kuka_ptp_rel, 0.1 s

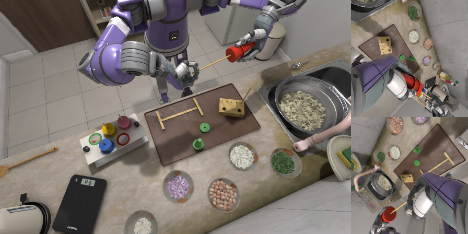R joints 98 43 -47 92 117 -90 130, 469 -60 396, -18 98 -10, 19 -6 -98, 0, tips 18 37 106, 19 53 108, 6 45 63, -10 43 56. L joints 95 59 -44 116 -73 75 -33, 446 95 401, 16 -98 -11, -32 -15 93, 32, tips 15 -23 124, 24 -69 125, 6 -70 125, -10 -43 56. Torso joints 493. Base. Camera 814 -256 855, -42 13 -90, 34 94 -2

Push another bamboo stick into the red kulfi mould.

L: PTP_REL {A1 0.11, A2 -0.30, A3 -0.13, A4 0.02, A5 -0.25, A6 -0.03, A7 0.29}
L: GRIP(16.4)
